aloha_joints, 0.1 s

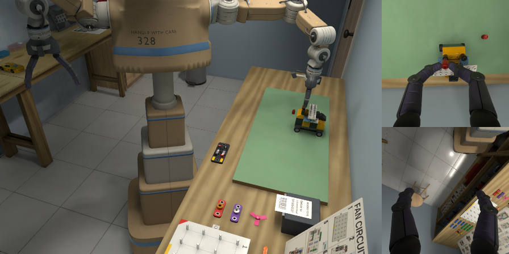R joints -38 146 45 86 -84 42 37, 403 -369 435, 0 0 -100, 0 100 0, 126, tips 0 -74 146, 0 74 147. L joints 74 92 -89 88 -75 2 55, 226 615 168, -1 -2 -100, -87 50 0, 11, tips 0 14 146, 0 -14 146. Torso joints 619. Base. Camera 1369 -84 892, -81 13 -57, 16 99 0
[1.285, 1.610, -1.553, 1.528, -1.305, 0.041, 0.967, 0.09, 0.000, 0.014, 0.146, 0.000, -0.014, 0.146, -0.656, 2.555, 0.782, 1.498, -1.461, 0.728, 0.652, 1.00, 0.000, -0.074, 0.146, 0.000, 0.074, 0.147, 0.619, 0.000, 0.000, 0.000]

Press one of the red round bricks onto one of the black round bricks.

[1.272, 1.601, -1.563, 1.525, -1.285, 0.035, 0.973, 0.00, 0.000, 0.008, 0.144, 0.000, -0.006, 0.143, -0.656, 2.555, 0.782, 1.497, -1.461, 0.728, 0.652, 1.00, 0.000, -0.074, 0.146, 0.000, 0.074, 0.147, 0.619, 0.000, 0.000, 0.000]
